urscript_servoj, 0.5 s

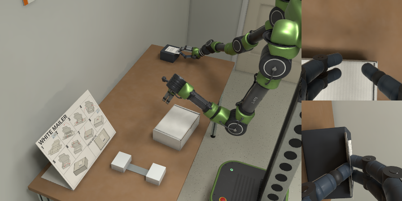R joints 41 36 31 53 -44 -80, 719 -556 859, 99 12 -3, 3 0 100, 0, tips 0 -7 144, 12 4 146, -12 4 146. L joints 2 8 114 53 -101 91, 556 124 977, 38 -20 -90, -18 -97 14, 26, tips 0 22 145, 12 -21 146, -12 -21 147. Torso joints 646. Base. Camera 114 1399 2063, 31 -71 -63, -92 -40 0
servoj([0.7133, 0.6288, 0.5393, 0.9308, -0.7597, -1.4018]) # right
rq_move(255) # right
set_thumb([0.000, -0.007, 0.144]) # right
set_index([0.012, 0.004, 0.146]) # right
set_middle([-0.012, 0.004, 0.146]) # right
servoj([0.0428, 0.1412, 1.9844, 0.9283, -1.7641, 1.5876]) # left
rq_move(202) # left
set_thumb([0.000, 0.022, 0.145]) # left
set_index([0.012, -0.021, 0.146]) # left
set_middle([-0.012, -0.021, 0.147]) # left
set_torso([0.646])
set_base([0.000, 0.000, 0.0000])

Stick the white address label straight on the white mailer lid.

servoj([0.7151, 0.6242, 0.5469, 0.9266, -0.7629, -1.3987]) # right
rq_move(254) # right
set_thumb([0.000, 0.018, 0.128]) # right
set_index([0.012, -0.019, 0.133]) # right
set_middle([-0.012, -0.019, 0.133]) # right
servoj([0.0429, 0.1408, 1.9854, 0.9284, -1.7643, 1.5878]) # left
rq_move(201) # left
set_thumb([0.000, 0.023, 0.145]) # left
set_base([0.000, 0.000, -0.0004])
